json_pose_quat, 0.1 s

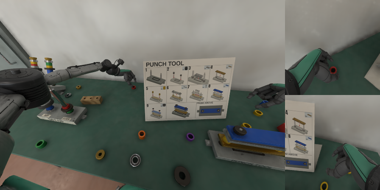R 566 -398 114, 0 51 -86, 100 0 0, 29, tips 15 16 124, 15 77 125, 6 44 75, -10 40 66, -22 39 59. L 691 227 51, -8 -50 -86, -99 15 1, 29, tips 15 -16 125, 15 -77 125, 7 -43 74, -10 -40 66, -22 -39 60. Base. Head 13 33. Camera 159 20 445, 71 19 -67, 23 -97 -4
{"right": {"position": [0.566, -0.398, 0.114], "rotation": [0.187, -0.681, -0.684, -0.185], "gripper": 0.029, "thumb": [0.015, 0.016, 0.124], "index": [0.015, 0.077, 0.125], "middle": [0.006, 0.044, 0.075], "ring": [-0.010, 0.040, 0.066], "little": [-0.022, 0.039, 0.059]}, "left": {"position": [0.691, 0.227, 0.051], "rotation": [0.201, 0.630, -0.731, 0.168], "gripper": 0.029, "thumb": [0.015, -0.016, 0.125], "index": [0.015, -0.077, 0.125], "middle": [0.007, -0.043, 0.074], "ring": [-0.010, -0.040, 0.066], "little": [-0.022, -0.039, 0.060]}, "base": [0.000, 0.000, 0.000], "head": [0.231, 0.578]}

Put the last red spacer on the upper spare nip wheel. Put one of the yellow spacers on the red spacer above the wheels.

{"right": {"position": [0.581, -0.445, 0.090], "rotation": [0.181, -0.701, -0.662, -0.191], "little": [-0.021, 0.039, 0.059]}, "left": {"position": [0.693, 0.227, 0.046], "rotation": [0.199, 0.633, -0.729, 0.169], "index": [0.015, -0.076, 0.125], "middle": [0.007, -0.044, 0.073], "little": [-0.021, -0.039, 0.059]}}
